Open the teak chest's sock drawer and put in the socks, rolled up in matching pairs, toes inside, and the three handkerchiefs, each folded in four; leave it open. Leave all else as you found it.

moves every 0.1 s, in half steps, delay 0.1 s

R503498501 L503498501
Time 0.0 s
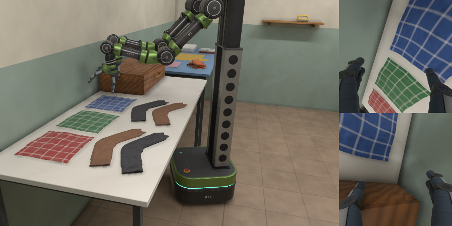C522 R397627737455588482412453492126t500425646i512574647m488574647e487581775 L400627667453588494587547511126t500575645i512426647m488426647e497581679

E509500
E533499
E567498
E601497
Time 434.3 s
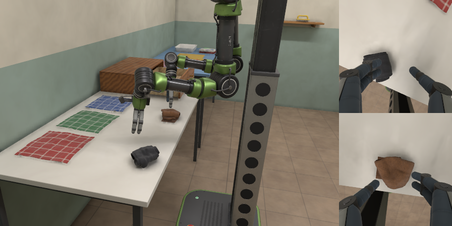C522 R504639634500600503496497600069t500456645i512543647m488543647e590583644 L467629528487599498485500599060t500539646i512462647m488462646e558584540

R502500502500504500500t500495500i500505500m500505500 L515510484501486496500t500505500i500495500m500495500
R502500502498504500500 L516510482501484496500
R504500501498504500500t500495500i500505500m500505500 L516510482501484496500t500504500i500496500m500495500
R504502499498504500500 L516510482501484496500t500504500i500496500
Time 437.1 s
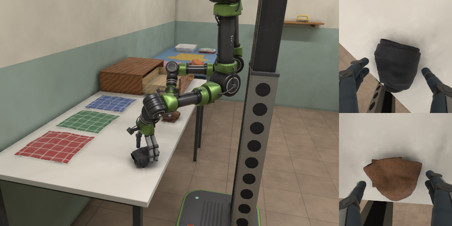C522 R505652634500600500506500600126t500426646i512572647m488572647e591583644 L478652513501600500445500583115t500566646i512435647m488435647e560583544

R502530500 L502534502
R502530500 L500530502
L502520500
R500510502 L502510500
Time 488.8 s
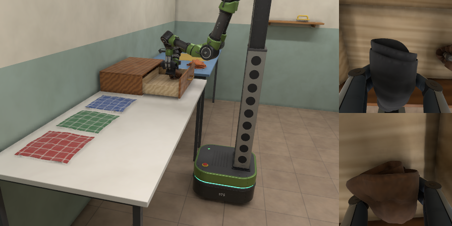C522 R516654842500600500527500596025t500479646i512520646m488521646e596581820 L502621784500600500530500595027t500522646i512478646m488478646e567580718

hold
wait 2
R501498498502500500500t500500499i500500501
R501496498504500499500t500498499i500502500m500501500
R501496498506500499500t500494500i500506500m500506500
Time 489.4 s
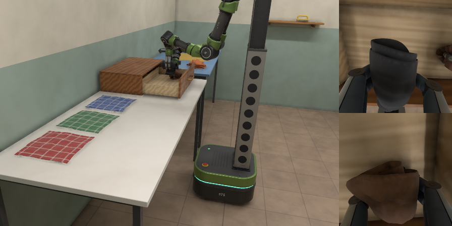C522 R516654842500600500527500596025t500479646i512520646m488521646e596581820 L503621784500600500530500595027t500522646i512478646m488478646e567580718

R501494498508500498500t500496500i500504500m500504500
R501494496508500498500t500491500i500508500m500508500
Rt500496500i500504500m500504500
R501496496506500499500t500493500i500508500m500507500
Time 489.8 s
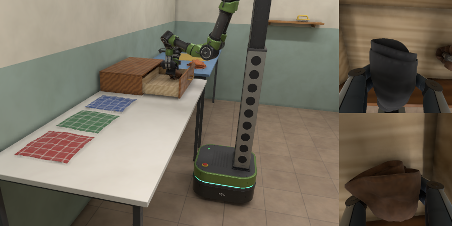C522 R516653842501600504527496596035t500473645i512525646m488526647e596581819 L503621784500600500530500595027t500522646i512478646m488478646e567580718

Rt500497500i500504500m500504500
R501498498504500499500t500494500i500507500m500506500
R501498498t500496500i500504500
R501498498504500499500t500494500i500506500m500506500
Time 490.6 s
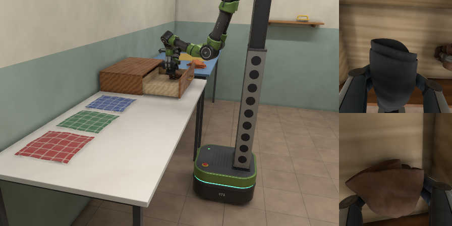C522 R516653842502600508527492596059t500461645i512538647m488537647e597582818 L503621784500600500530500595027t500522646i512478646m488478646e567580718

R501498498504500499500m500504500
R501498498t500495500i500505500m500505500
R501498498504500499500
Rt500495500i500506500m500505500
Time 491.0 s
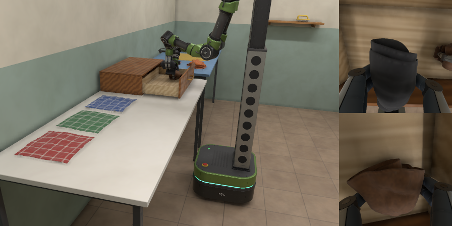C522 R515653841503599510527489596069t500456645i512542647m488543647e597582818 L503621784500600500530500595027t500522646i512478646m488478646e567580718

R501498498504500499500i500504500
Rt500494500i500505500m500505500
R501498498t500495500m500504500
Rt500495500
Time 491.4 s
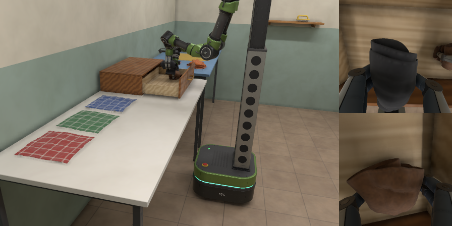C522 R515653841503599512526488596079t500452645i512548647m488547647e597582818 L503621784500600500530500595027t500522646i512478646m488478646e567580718

Rt500496500
hold
Rt500495500i500503500m500503500
hold
R501498498t500494500i500505500m500505500
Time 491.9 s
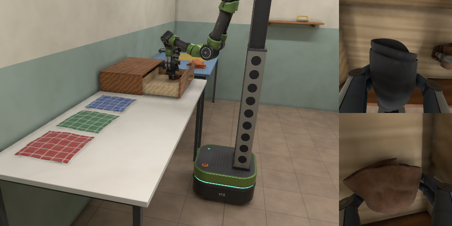C522 R515652841503599512526488596088t500446645i512551647m488551647e597582818 L503621784500600500530500595027t500522646i512478646m488478646e567580718

Rt500495500
Rt500494500i500505500m500505500
Rt500495500
R502498500t500494500i500505500m500505500
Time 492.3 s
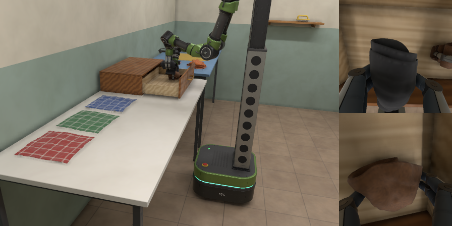C522 R515652841503599512526488596098t500440646i512556647m488556647e597582818 L503621784500600500530500595027t500522646i512478646m488478646e567580718

hold
Rt500494500i500505500m500505500
R501498498
R501496498t500496499i500504500m500504500
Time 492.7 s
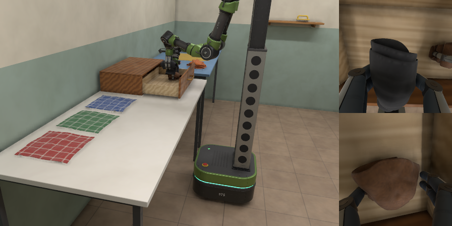C522 R515652841503599512526488596109t500434646i512560647m488561647e597582818 L503621784500600500530500595027t500522646i512478646m488478646e567580718

R502486500498500500500
R502476500494500501500t500497499i500503500m500503500
R500468502492500502500t500501501
R502466501492500502500t500502501
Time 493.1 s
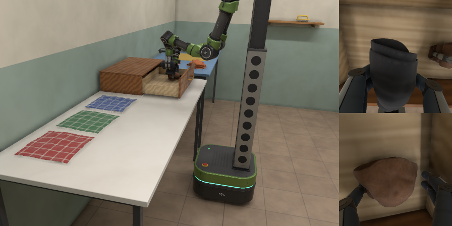C522 R515650841503599510526490596116t500431645i512564647m488564647e597582818 L503621784500600500530500595027t500522646i512478646m488478646e567580718

R502466501492502502500
R502466501t500502500
R502468500494502501500
R500468500495504503500
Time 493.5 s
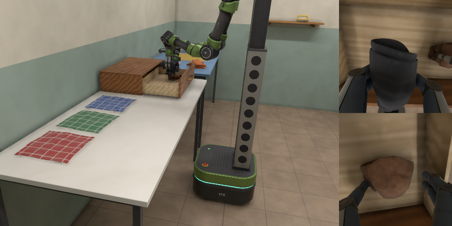C522 R516644842502600506527494596114t500433646i512565647m488565647e597582818 L503621784500600500530500595027t500522646i512478646m488478646e567580718

R502468500494504501500
R502468500494504501500
R502468500494502501500
R502470500494502501500
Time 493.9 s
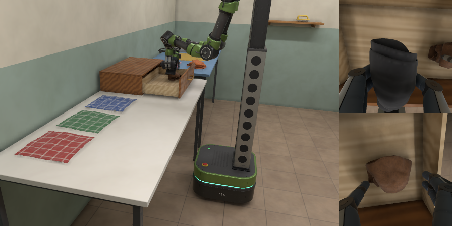C522 R516639842501600502529497596114t500434645i512565647m488565647e598582818 L503621784500600500530500595027t500522646i512478646m488478646e567580718

R502480500
hold
hold
hold
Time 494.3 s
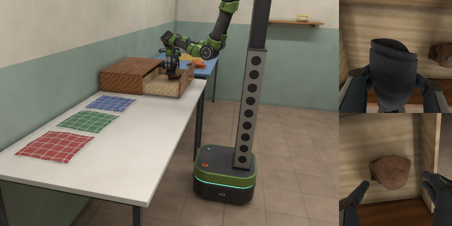C522 R516636842500600500530500595114t500434645i512565647m488565647e598582819 L503621784500600500530500595027t500522646i512478646m488478646e567580718

R502498500
R501498498m500501500 L501498498
R498498492504500499500t500504501i500498501m500498501 L500498494
R497498486508500498500t500503500i500497500m500497500 L499496486
R494498477514498497500i500499500m500499500 L496494476
R492500469519496495500t500504501i500497500m500498500 L496492468
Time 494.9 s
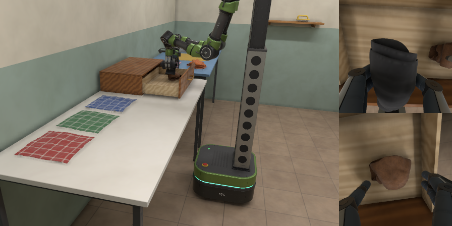C522 R515636841501600503530497595109t500437646i512563647m488563647e597582818 L502621783500600500530500595027t500522646i512478646m488478646e567580718

R488500462523496494500t500504500i500497500m500497500 L493490463500498500500
R488500460525496494500t500504500 L492488459
R488500460527496493500i500497499m500497499 L491488457500498500500
R489502464527496493500t500503499i500496499m500493499 L491488457500498500500
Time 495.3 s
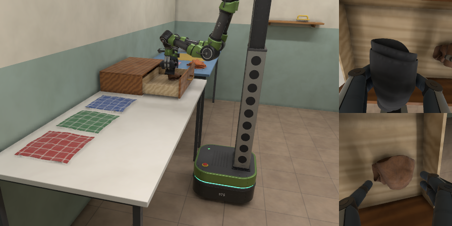C522 R513637835505599516527483595102t500441646i512560647m488561647e597582816 L501620777500600500529500596027t500522646i512478646m488478646e568581716

R489504466529494493500t500504500i500496500m500496500 L493490456
R490504467527494493500t500504500i500495500m500495500 L493488456
R492506469527496493500t500505500i500494500m500495500 L493488456500498500500
R495508472527496493500 L491488455
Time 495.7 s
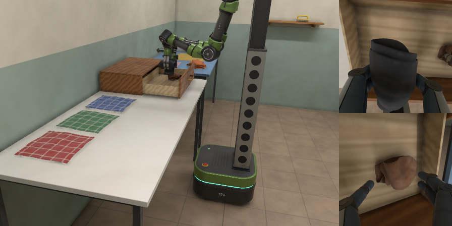C522 R511637830508594532523467591093t500445646i512555647m488555647e596582813 L499618770500600500528500596027t500522646i512478646m488478646e569581713

R496518474529498493500t500504500i500495500m500495500 L491488455
R496530476529498493500t500505500i500495500m500495500 L491490457498498500500
R497540480527500493500t500505500i500494500m500495500 L492490461
R499544486523500494500t500505500i500495500m500495500 L493490463
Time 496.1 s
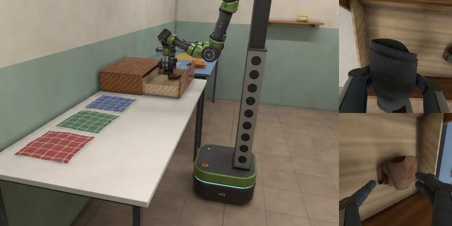C522 R510641826512587547521451585082t500450646i512549646m488549647e594581811 L497616763500600500527500596027t500522646i512478646m488478646e570581711

R500540492516500496500t500502500i500498500m500498500 L497492470
R501532496510500498500t500506500i500495500m500495500 L498494476
R503520497506500500500t500502500i500498500m500498500
Rt500505500i500495500m500496500 L500496494
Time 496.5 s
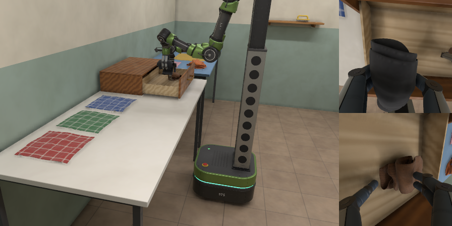C522 R510647825514582555519443580073t500455646i512544646m488545646e591581809 L496615758500600500527500596027t500522646i512478646m488478646e570582710

Rt500499500i500501500m500500501
Rt500498500m500501500
Rm500501500
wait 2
Rt500498500
